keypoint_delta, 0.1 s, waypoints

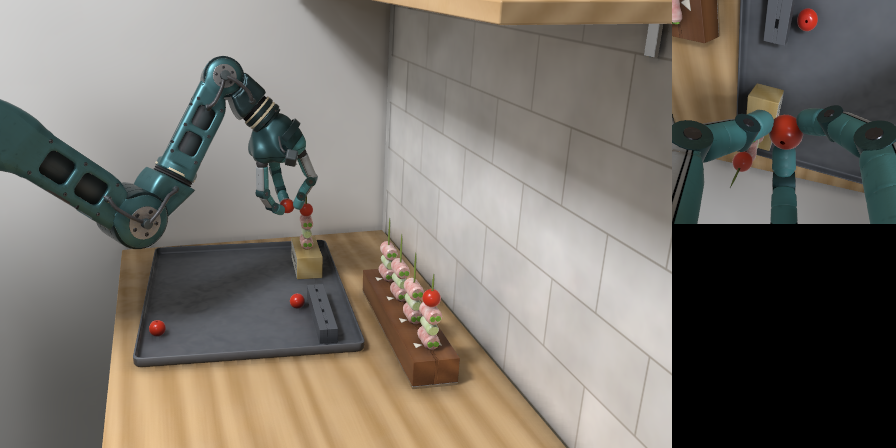R -82 401 1194, 14 98 16, -98 11 18, 21, tips 0 -18 152, 17 10 152, -16 9 153. Base. Camera 587, 0 35 94, 100 -1 0

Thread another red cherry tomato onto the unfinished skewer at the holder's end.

R529493504488502498517500495t500504499i496498498m506496497 B500500500
